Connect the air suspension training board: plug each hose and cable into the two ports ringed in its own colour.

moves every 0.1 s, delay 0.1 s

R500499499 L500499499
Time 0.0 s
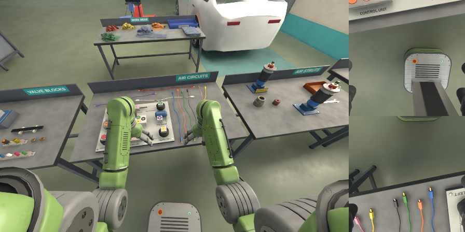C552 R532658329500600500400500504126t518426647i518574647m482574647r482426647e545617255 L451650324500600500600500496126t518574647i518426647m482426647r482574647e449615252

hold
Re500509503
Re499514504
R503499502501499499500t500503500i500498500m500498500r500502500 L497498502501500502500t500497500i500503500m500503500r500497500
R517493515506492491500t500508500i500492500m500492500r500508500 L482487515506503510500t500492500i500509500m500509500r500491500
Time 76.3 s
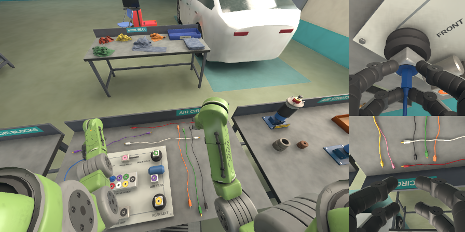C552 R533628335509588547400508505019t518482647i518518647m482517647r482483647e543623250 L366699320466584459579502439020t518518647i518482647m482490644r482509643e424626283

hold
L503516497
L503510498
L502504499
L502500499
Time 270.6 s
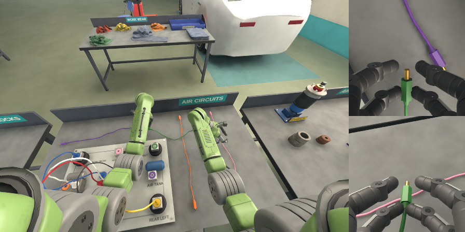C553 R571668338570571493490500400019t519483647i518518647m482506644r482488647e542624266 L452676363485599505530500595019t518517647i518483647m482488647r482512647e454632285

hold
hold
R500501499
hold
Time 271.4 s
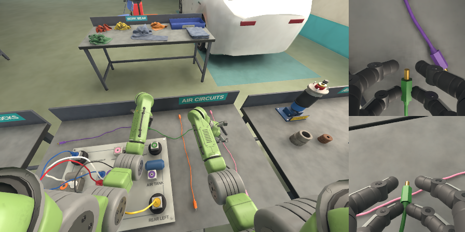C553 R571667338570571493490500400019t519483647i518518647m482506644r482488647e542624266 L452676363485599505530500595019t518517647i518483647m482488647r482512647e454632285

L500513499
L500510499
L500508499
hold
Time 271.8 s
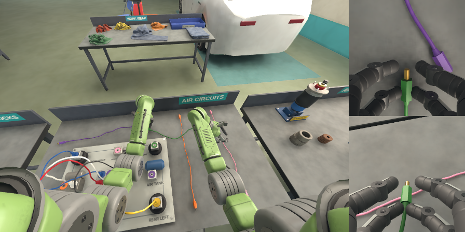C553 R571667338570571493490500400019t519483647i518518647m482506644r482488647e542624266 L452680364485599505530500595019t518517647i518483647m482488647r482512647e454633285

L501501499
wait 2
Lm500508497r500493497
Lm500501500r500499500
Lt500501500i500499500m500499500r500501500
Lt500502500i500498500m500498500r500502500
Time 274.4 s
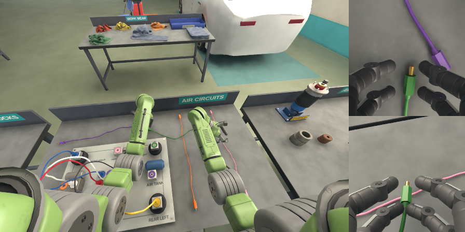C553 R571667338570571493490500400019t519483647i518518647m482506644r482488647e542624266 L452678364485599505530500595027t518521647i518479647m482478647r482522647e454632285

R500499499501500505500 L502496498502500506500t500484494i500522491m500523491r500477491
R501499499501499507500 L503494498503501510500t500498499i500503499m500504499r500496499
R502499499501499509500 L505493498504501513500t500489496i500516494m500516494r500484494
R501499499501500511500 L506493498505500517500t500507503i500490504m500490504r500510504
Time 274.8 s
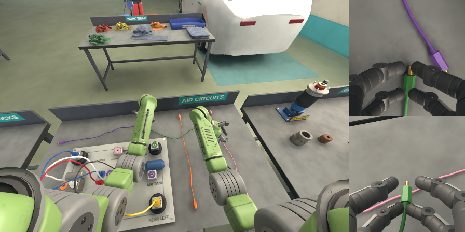C553 R571667338566575494491500400019t519483647i518518647m482506644r482488647e543624266 L453677364477597507531500595002t518511643i518492642m482492642r482508642e456633284

R501499499501500511500 L506494498506500519500i500492504
R501499499501499511500 L507495498507501520500
R501499499501499510500 L507495497507501522500m500495502r500505502
R500499499501500508500 L508496497508501522500t500501501i500498500
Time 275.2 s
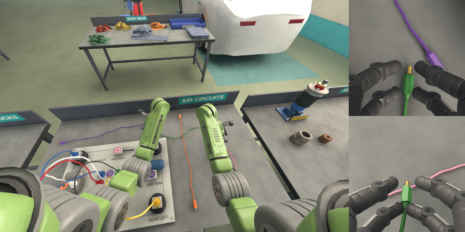C553 R571667338554584496491500400019t519483647i518518647m482506644r482488647e545623264 L454674363453587516532500595016t518517646i518485646m482484646r482516646e461635281

R500500500500500507500 L508497497508501522500
R500499500 L507499497507501521500
L506499497507501520500
L505500498506501517500
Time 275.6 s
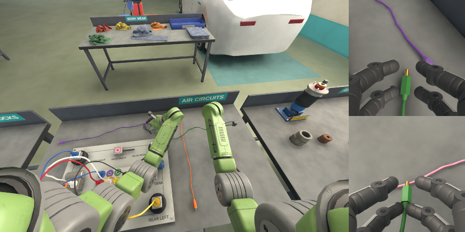C553 R571668339545589496492500400019t519483647i518518647m482506644r482488647e546622264 L457673363429566525533500594019t518518647i518483646m482482647r482518647e467636278

L504500498505500513500
L502500498503500508500
hold
hold
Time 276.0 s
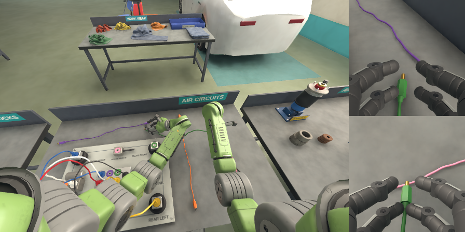C553 R571668338545589496492500400019t519483647i518518647m482506644r482488647e546622264 L458672363418549529533500594019t518518647i518483646m482482647r482518647e471636278

hold
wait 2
R500499498
hold
hold
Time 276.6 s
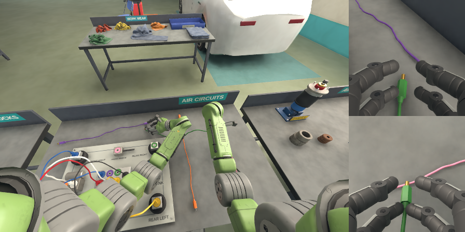C553 R571668338545589496492500400019t519483647i518518647m482506644r482488647e546622264 L458672363418549529533500594019t518518647i518483646m482482647r482518647e471637278

hold
L499501497501500502500
L499503496501500505500
L499505495502499506500
L500505495502499506500
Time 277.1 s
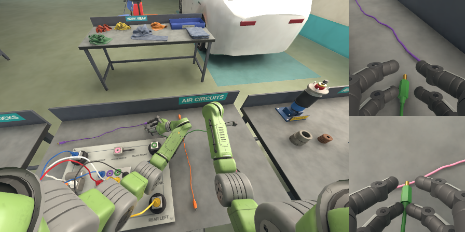C553 R571668338545589496492500400019t519483647i518518647m482506644r482488647e546622264 L458673362416545530533500594019t518518647i518483646m482482647r482518647e471637277

L499510495501500505500
L499513497501500503500
L499513498
L500510499
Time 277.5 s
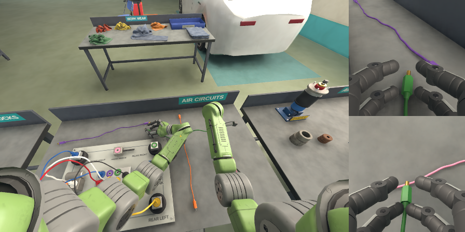C553 R571668338545589496492500400019t519483647i518518647m482506644r482488647e546622264 L458677360413539530532500595019t518518647i518483646m482482647r482518647e472637278

L500505499
hold
hold
hold
Lm500519495r500481495
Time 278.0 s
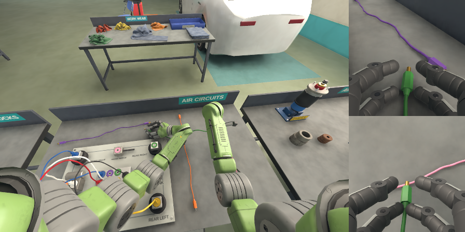C552 R571668338545589496492500400019t519483647i518518647m482506644r482488647e546622264 L458679361413539530532500595019t518518647i518483646m482482647r482517647e472637278

hold
Lm500516496r500484496
Lm498509497r497492498
Lm498509497r497493498
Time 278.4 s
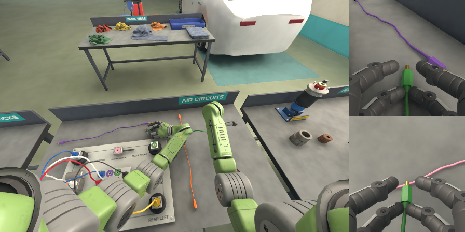C553 R571668338545589496492500400019t519483647i518518647m482506644r482488647e546622264 L458679361413539530533500595019t518518647i518483646m482490646r482510646e472637278

Lm498509497r496493498
Lm498508497r496494498
Lm498508497r496495498
Lm498508497r495495498
Lm498508497r495496498
Lm499507497r495496498
Lm499507497r495496499
Lm500508498r500493499
Lm500515492r500483492
Lm500520489
Lm500522488
Lm500523487
hold
Lm500523487
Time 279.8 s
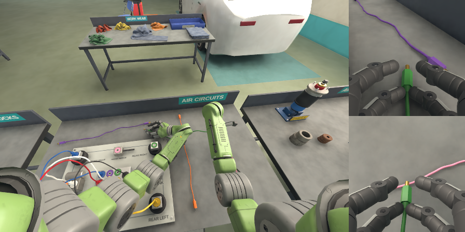C552 R571668338545589496492500400019t519483647i518518647m482506644r482488647e546622264 L458679361413539530533500595019t518518647i518483646m482491646r482510646e472637278

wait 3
L499499499
L499497499
L499494499
R500499499 L499492499
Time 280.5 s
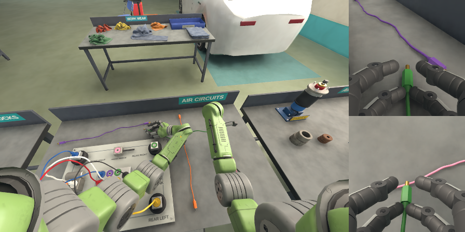C553 R571668338545589496492500400019t519483647i518518647m482506644r482488647e546622264 L458678360413539530533500595019t518518647i518483646m482492646r482511647e472637278

L499492499
L499492499
L499494499
hold
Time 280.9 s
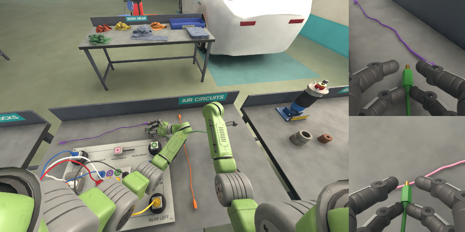C553 R571668338545589496492500400019t519483647i518518647m482506644r482488647e546622264 L458675360413539530533500595019t518518647i518483646m482492646r482511647e472637277

L500498499
L500499499
hold
hold
L502489501
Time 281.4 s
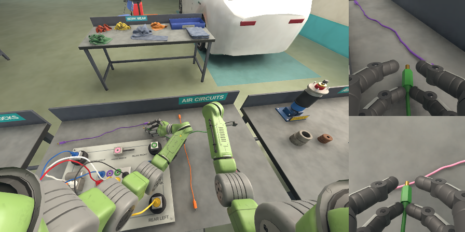C553 R571668338545589496492500400019t519483647i518518647m482506644r482488647e546622264 L458675360413539530533500595019t518518647i518483646m482492646r482511647e472637277

L504477504
R501496500501501501500 L507463516500498499500
R504492502501502502500 L509453529
R508487505500504503500 L511450539499503497500
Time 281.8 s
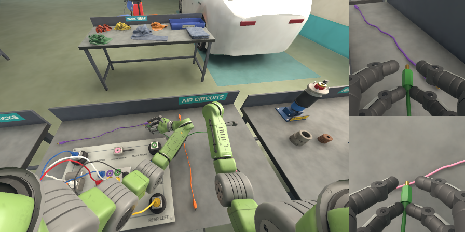C553 R571667338545589496491500400019t519483647i518518647m482506644r482488647e546622264 L460667363413539529532500595019t518518647i518483646m482492646r482511647e473635280

R510484507500505504500 L511457541498508495500
R509482507501506505500 L510464539497512493500
R506484506501505505500 L510471533497514492500
R503488505501504504500 L507480523497513493500
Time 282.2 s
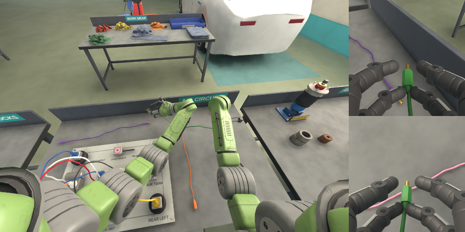C553 R575661341540592494485500401019t519483647i518518647m482506644r482488647e548618268 L464649380418546535540501592019t518518647i518483646m482492646r482511647e477624290

R502493502500502503500 L504488514498509496500
R500496501 L501495506499504498500
hold
hold
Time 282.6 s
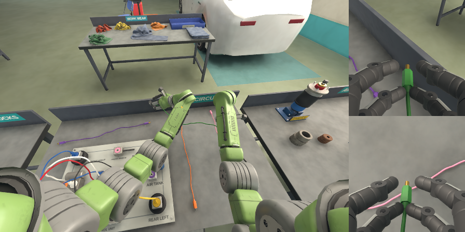C553 R576658343535593493481500402019t519483647i518518647m482506644r482488647e549615271 L467643388427552543551501586019t518518647i518483646m482492646r482511647e477622293

L500500498501501500500
hold
L499499499
hold
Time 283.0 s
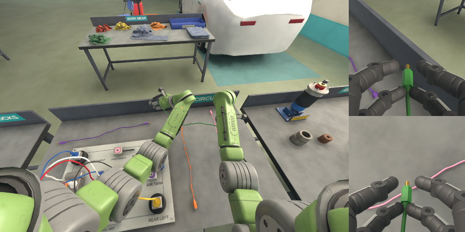C553 R576658343535593493481500402019t519483647i518518647m482506644r482488647e549615271 L467643388427552544552500585019t518518647i518483646m482492646r482511647e477623292

hold
hold
hold
R500496499 L499497498
R500490499e500492501 L499491498e501493502
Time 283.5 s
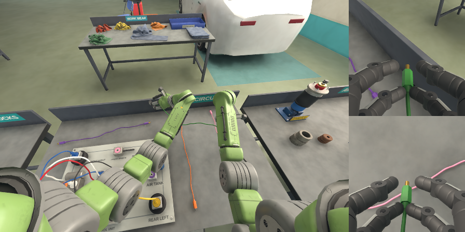C553 R576658343535593493481500402019t519483647i518518647m482506644r482488647e549615271 L467643388427552544552500585019t518518647i518483646m482492646r482511647e477622292

R499483499e500485501 L500483499e501485503
R499476499e500479501 L500475499e501480503
R499477498e500480501 L499477498e501480503
R499479499e500481501 L499480499e501480502
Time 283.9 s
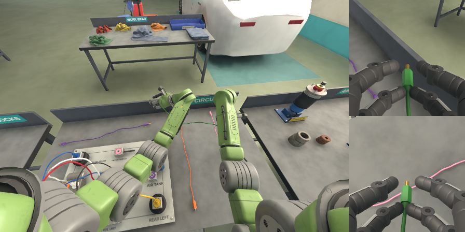C553 R576656343535593493481500402019t519483647i518518647m482506644r482488647e549613271 L467641388427552544552500585019t518518647i518483646m482492646r482511647e477622293

R499482499e500482501 L499483499e500481502
R499481499e500482501 L499482499e501481502
R499481499e500482501 L499481499e501481502
R499482499e500482501 L499481499e501481502
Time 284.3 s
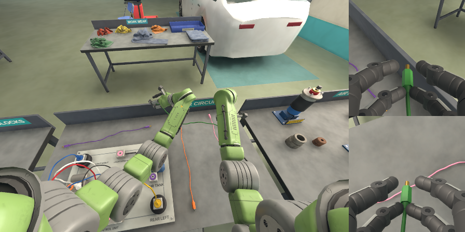C553 R576656343535593493481500402019t519483647i518518647m482506644r482488647e549613271 L467641388427552544552500585019t518518647i518483646m482492646r482511647e477622293

R500482499e500483501 L499482498e501481502
R500482499e500483501 L499482498e501481502
R499483499e500483501 L499484499e501481502
R499490499e500487500 L499490499e500484502
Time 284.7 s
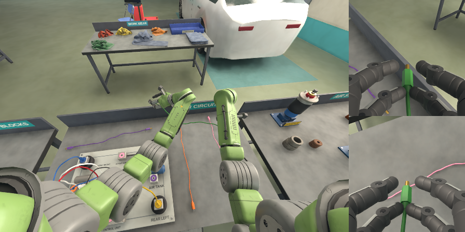C553 R576656343535593493481500402019t519483647i518518647m482506644r482488647e549613271 L467641388427552544552500585019t518518647i518483646m482492646r482511647e477622293

R499496499 Le500491501
hold
hold
hold
